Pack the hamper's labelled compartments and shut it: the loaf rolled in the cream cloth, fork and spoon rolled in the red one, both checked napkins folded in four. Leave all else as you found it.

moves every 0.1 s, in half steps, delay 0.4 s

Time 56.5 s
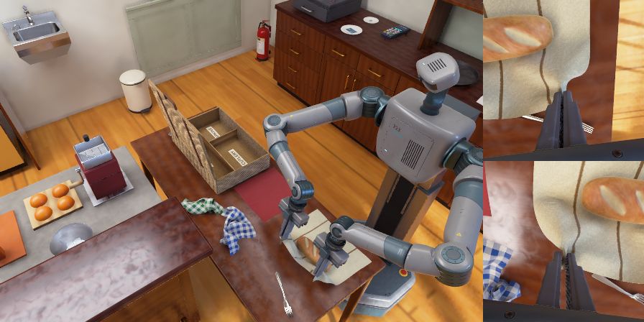C545 R537829458476596484556500417008e531754550 L566829415476596484557500418002e647740377

R538492526491500513500e500508510 L536492525491500513500
R528494519493500510500 L528494519493500510500
R516496511 L516496511
R508498506
hold
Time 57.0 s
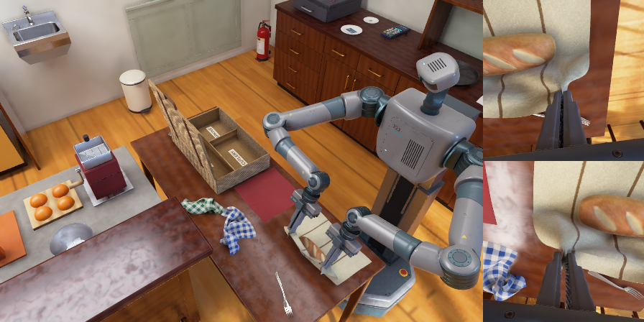C545 R545825464464590476556500417008e531755555 L575825421464590476557500418002e651741375

hold
hold
L503498502
hold
R507500505498500503500 L508500503498500503500
R512502511495498507500 L514502507495500507500
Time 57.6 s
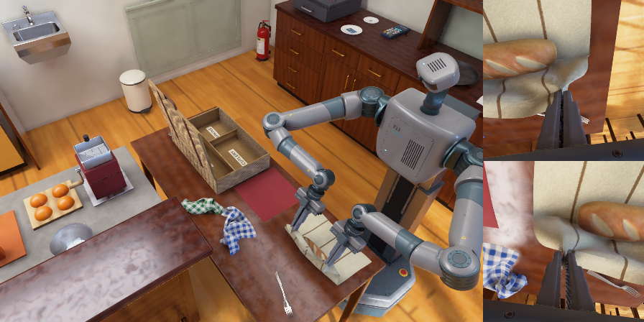C545 R548825466461588474556500417008e531756556 L577825423461588474557500418002e651742375

R522506520494498513500 L525506513490500510500
R531508526490498518500 L535510519487500515500
R536512529486500520500 L540514523486500520500
R536516532485500521500 L541518526485500521500
R536518529485500521500e513548502 L539520524485500521500
R536522529485500521500e516550499 L539522524485500521500
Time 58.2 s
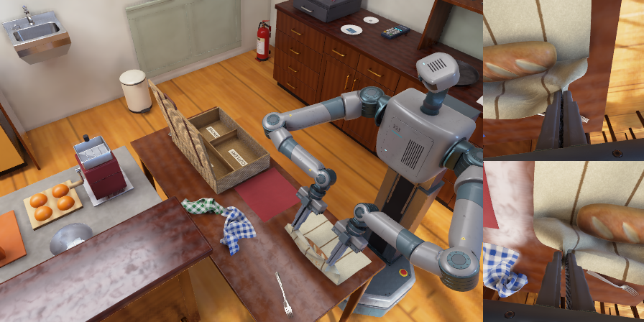C545 R549826467459587472557500418008e531757557 L579826424459587472557500418002e652743375

R533522526486500520500e517548497 L536522522486500520500e478540521
R527520521488500518500e516544499 L530520520488500518500e457510526
R522518518490500515500 L525520524491500513500e410450550
R520520516491500513500 L521520519492500512500e364396584
R519522515491500513500 L521520512490500510500e338376622
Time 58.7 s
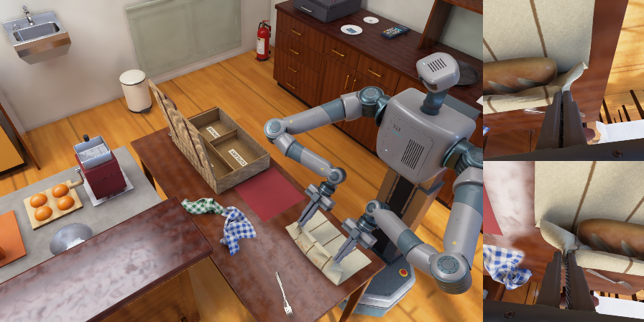C545 R556829473446576463557500418008e534767557 L587830429447576463557500418002e651754377

R519524518491500513500 L518516503490498510500e365406618
R517520514492500512500 L514512500491496506500
R513512509
hold
hold
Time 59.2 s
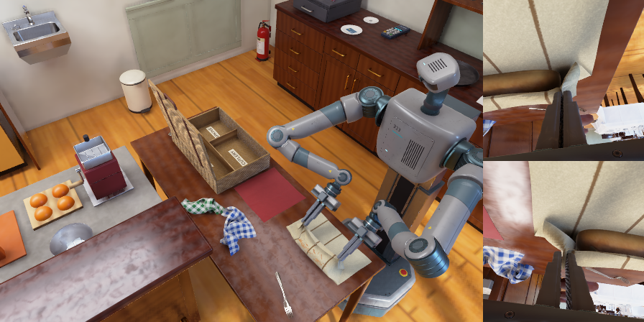C545 R561834477438566457557500418008e537776557 L593835433437566459556501417002e631745390

hold
hold
hold
hold
hold
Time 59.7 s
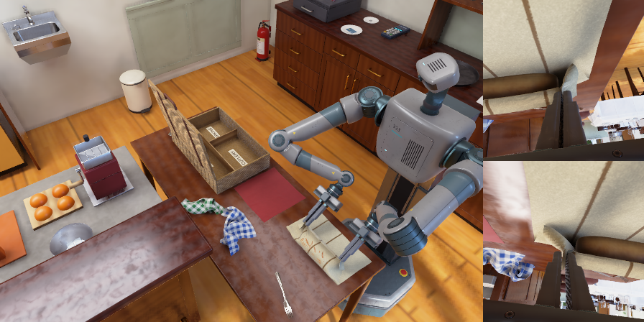C545 R563837479435561455557500418008e539781557 L594836433436563455557499418002e620740401

hold
R502504501 L503506499
R502510501501500498500 L504512501501500498500
R502520501503500495500 L503520499503500495500
R501524498505500493500 L502526501505500493500
R501528498506500492500 L502530501506500495500
R500528500506500492500 L502530501506500495500
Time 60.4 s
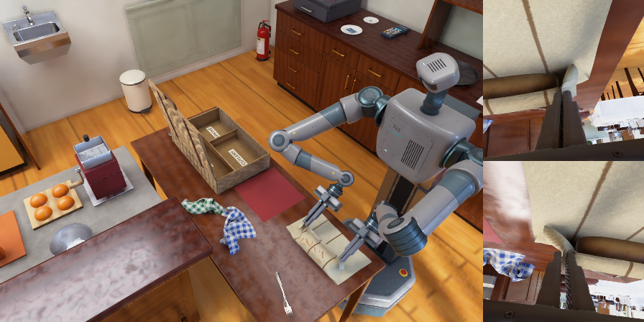C545 R563837479435561455557500418008e539781557 L594837433436563455557499418002e620740401

R500524500505500493500e498496503 L503524499
R500518500503500495500 L503518499503500495500
hold
hold
L502500501
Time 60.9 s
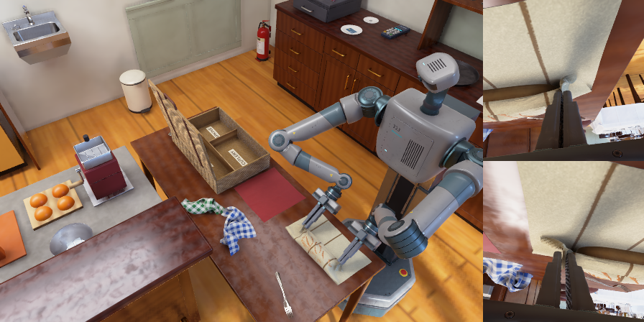C545 R563843479438566457557500418008e540782558 L594842433439567457557500418002e621742400

hold
hold
hold
R503498499500500500528 L503498499500500500533
hold
hold
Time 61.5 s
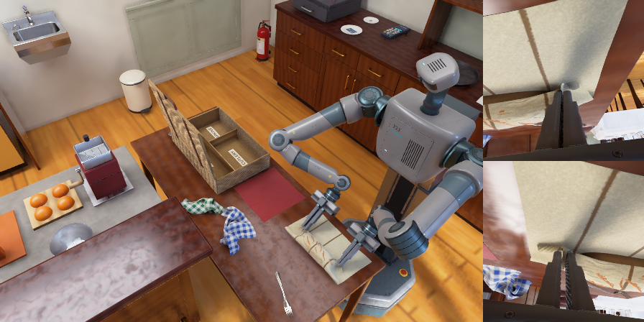C545 R563845479440568458557500418008e539782558 L594845433440569458557500418002e622743399

hold
hold
hold
hold
hold
R510494510502500497500 L514496505501502498503e508502491
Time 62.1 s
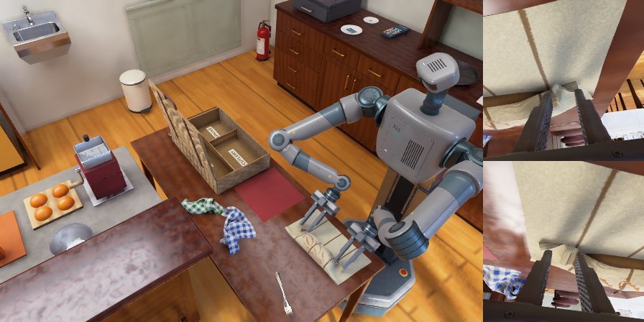C545 R563845478440568458557500418036e539782558 L594845433440569458557500418035e622743399

R521490519505500493504 L526492511505502493505e523504474
R531480529509500487500 L539484517511500488500e540502457
R538474533514500480500 L546476522514500480500e549492446
R536468529518500474500 L543468522518500474500e553470444
R533468526523500470500 L536466522522500469500e559460443
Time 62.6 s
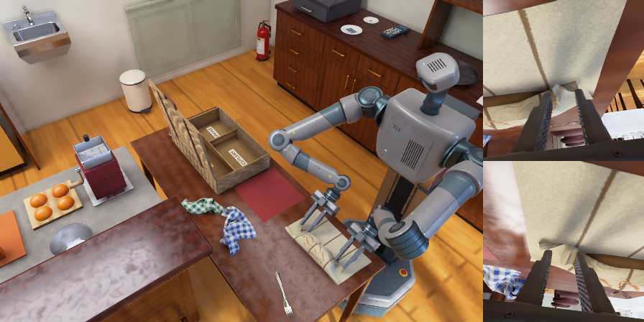C545 R563845479440568458557500418036e539782558 L594845433440569459557500418038e622743399

R528464522526500467500 L528462519523500467500e563452441
R526460518524502465500 L526460518526500467500e563450444
R523456516524502465500e486458503 L523456516526500467500e554434457
R523452513524500465500e479440502 L520452514524500468500
R516458511520500470500 L516456511519502472500
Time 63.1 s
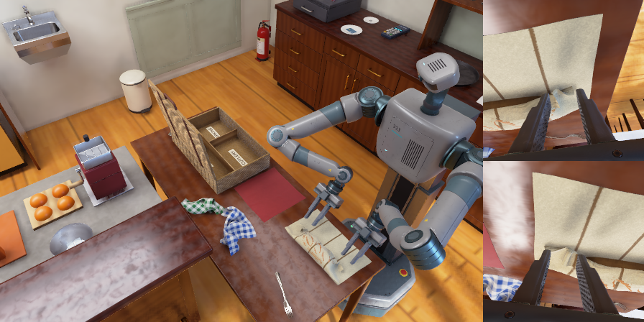C545 R570840485451580466557500418040e537777560 L603840437452581466557500418040e631740389

R512464508515500479500 L510464510515502479500
R508480506509500487500 L505478506509500487500
hold
hold
hold
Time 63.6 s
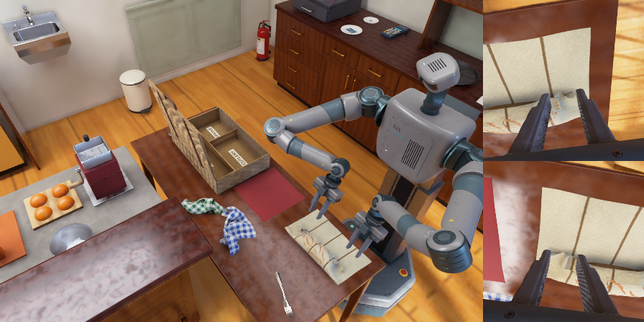C545 R574831488473594481557500418040e533765560 L607831440473594481557500418040e642726381

hold
R513504509502500497500 L516506509502500497500
R526512518505500493500 L527514517505500493500
R543526530508500488500 L545528526508500488500
R551538535510500485497 L553538532510500485497
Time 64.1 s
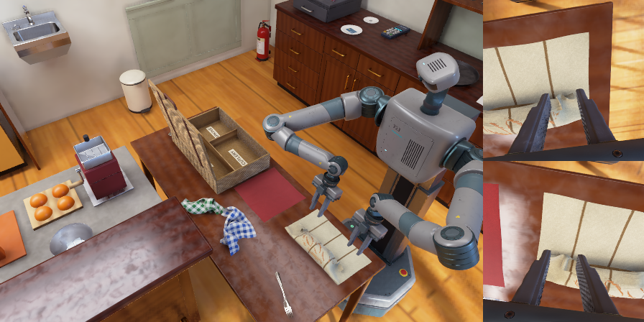C545 R575829488479597485557500418040e532762560 L608829441479597485557500418040e643722380

R554550537512500482500 L557550534512500482500
R551558535515500479500 L553558532515500479500
R541566528516500477500 L542566524515500479500
R530568520515500479500e511532512 L531568519516500480500e520572489
R519560511e509526508 L518560512e520568489
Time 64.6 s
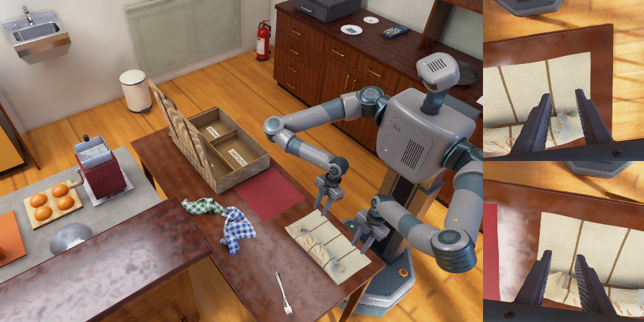C545 R581833492484598489557500418036e533765560 L614833444484598489557500418037e643726380

R511546505505500493500 L510546507e513554495
R505526503 L506526502501500498500e506530499
hold
hold
R502500501
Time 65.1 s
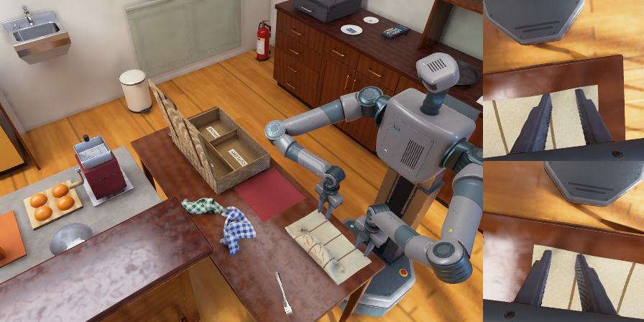C545 R589847498499600499557500418037e535773563 L622847449499600500557500418037e645739379

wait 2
L502500501
R503502499 L502502501
R502504501 L502504501
R502504501 L502504501
R502504501 L502504501
